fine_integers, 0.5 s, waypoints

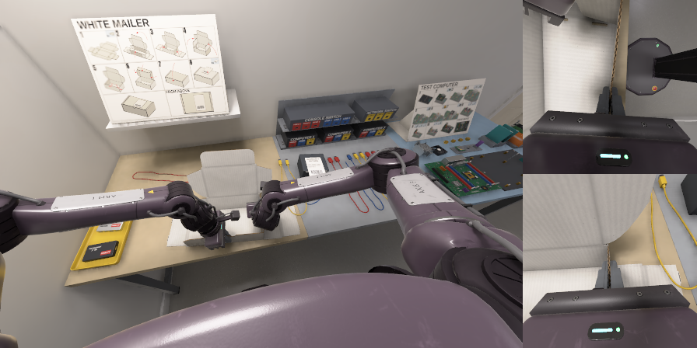R 466 -91 53, 64 -7 -77, -11 -99 -1, 3. L 357 56 45, -4 -25 -97, -99 11 1, 3. Base. Camera 125 -17 689, 61 -14 -78, -22 -98 0
46602,-9112,5326,29187,-1648,10571,302,35746,5603,4499,19601,-21808,2425,338,0,0,0

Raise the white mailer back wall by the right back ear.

45864,-8810,1115,29441,-1397,10105,370,36393,5364,4453,19757,-21732,2647,494,-7,5,3
